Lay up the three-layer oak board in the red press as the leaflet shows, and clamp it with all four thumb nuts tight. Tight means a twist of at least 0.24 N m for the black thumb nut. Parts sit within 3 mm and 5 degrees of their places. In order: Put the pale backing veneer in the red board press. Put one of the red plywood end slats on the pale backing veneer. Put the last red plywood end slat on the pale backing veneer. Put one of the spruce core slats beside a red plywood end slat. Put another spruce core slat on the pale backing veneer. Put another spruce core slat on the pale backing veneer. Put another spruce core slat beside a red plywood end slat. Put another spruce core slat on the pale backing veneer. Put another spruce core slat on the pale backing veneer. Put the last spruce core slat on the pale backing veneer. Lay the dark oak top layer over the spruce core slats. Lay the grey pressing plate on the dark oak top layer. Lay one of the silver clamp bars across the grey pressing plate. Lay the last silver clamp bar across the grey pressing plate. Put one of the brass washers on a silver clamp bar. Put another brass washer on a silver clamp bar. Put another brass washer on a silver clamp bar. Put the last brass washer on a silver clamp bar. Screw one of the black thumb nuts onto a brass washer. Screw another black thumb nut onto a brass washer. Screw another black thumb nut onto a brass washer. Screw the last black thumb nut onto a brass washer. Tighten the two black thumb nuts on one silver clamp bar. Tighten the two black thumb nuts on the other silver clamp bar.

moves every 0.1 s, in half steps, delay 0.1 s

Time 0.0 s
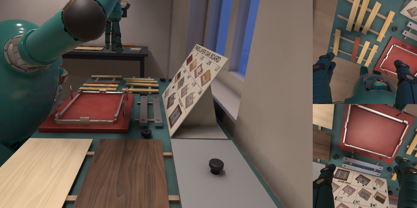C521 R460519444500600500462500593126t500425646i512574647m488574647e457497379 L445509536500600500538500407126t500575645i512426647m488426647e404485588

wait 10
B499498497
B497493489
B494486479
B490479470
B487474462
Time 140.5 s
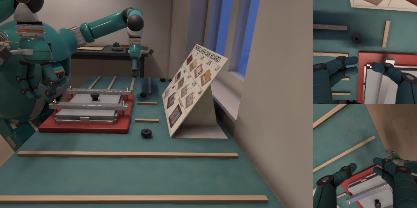C521 R423543383500600500408500539036t500473645i512526647m488526647e355512368 L480559498499600500505500400026t500522629i512479631m488479630e462493570

L591514589500500498500
L588522588e495518546
L588528586
L587536584
L588542586
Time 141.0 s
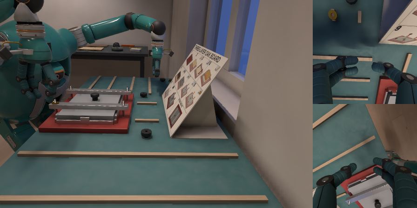C521 R423543383500600500408500539036t500473645i512526647m488526647e355512368 L505565522500600499504499400026t500522629i512479631m488479630e461499583

L585542584
L581540581
L567532565
L549524547
L525512523
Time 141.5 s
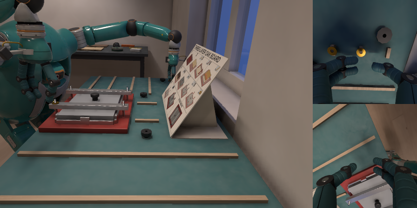C521 R423543383500600500408500539036t500473645i512526647m488526647e355512368 L525575543500600500505500400026t500522629i512479631m488479630e463508584

L507504505
hold
hold
L500500500
hold
L500510500e501496496
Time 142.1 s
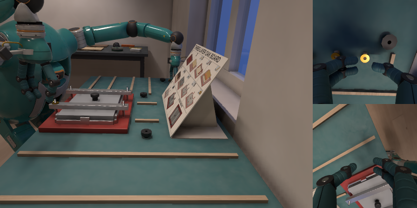C521 R423543383500600500408500539036t500473645i512526647m488526647e355512368 L525576543500600500504500400026t500522629i512479631m488479630e463508584

L500526498
L500536498
L500540500
L500528500
hold
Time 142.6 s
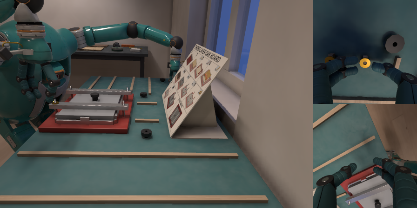C521 R424543383500600500408500539036t500473645i512526647m488526647e355512368 L525584543500600500504500400026t500522629i512479631m488479630e464511583

hold
hold
hold
Lt500496500i500504500m500504500
Lt500495500i500505500m500510500
Li500505500m500505500
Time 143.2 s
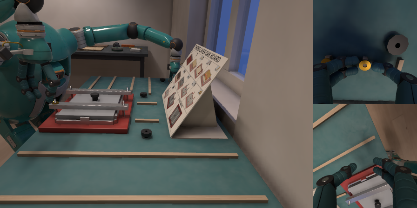C521 R423543383500600500408500539036t500473645i512526647m488526647e355512368 L525584543500600500504500400020t500519629i512482631m488483631e464511583

Lt500497500i500505500m500505500
Lt500502500i500505500m500499500
Lt500501499i500500499m500501499
L500502500t500499499i500500499m500503499
Lm500502499
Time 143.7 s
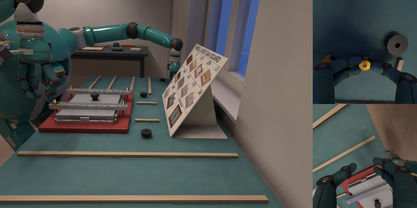C521 R423543383500600500408500539036t500473645i512526647m488526647e355512368 L525584543500600500504500400016t500519629i512486630m488486630e464511583

L500500500i500501500m500503500
L500492500
L500482498
L496468491t500498499i500502500m500502499
L490460480t500497499
L476454456m500503499
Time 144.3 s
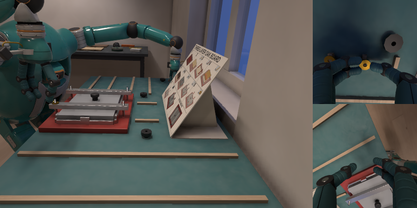C521 R423543383500600500408500539036t500473645i512526647m488526647e355512368 L525579541500600500504500400015t500518629i512486631m488487631e463508583

L463454430i500502499
L455450413
L451448404502500502500
L448450401e503470448
L446458399e502470444
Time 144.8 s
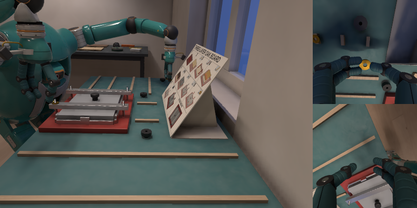C521 R423543383500600500408500539036t500473645i512526647m488526647e355512368 L512564517500600501505501400015t500518630i512486631m488487631e464500574

L443468396e500476443
L444478391498500500500e502482432
L444492391
L444496391
L444500391
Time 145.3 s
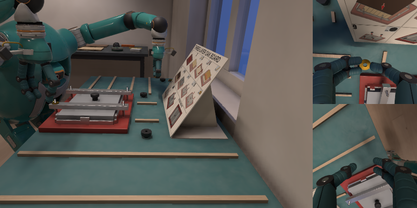C521 R423543383500600500408500539036t500473645i512526647m488526647e355512368 L496559487500600500505500400015t500518630i512486631m488487631e464496554

L444500391
L442502392
L442504392t500496498
L444506391
L444508391
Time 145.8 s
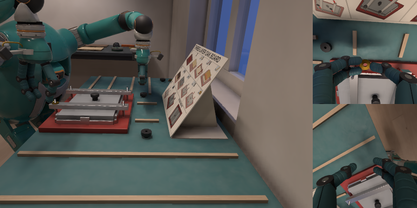C521 R423543383500600500408500539036t500473645i512526647m488526647e355512368 L482560460500600500505500400015t500518630i512486631m488487631e459499528

L445510393m500503498
L445510397
L456508417
L469504441
L485502468
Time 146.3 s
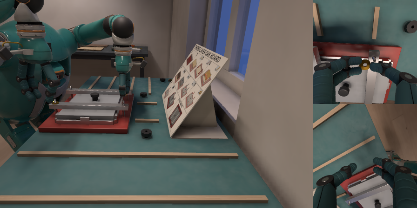C521 R423543383500600500408500539036t500473645i512526647m488526647e355512368 L469562434500600500505500400015t500518630i512486631m488487631e444505503

hold
hold
hold
L511506502
L519512502
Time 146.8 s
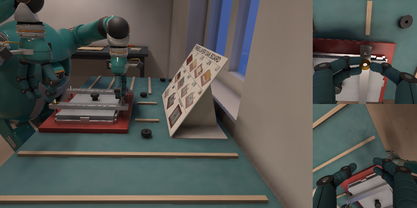C521 R423543383500600500408500539036t500473645i512526647m488526647e355512368 L468562431500600500504500400015t500518630i512486631m488487631e443505502

L516516501
L510516500
L506512499
L504506501
L500504502
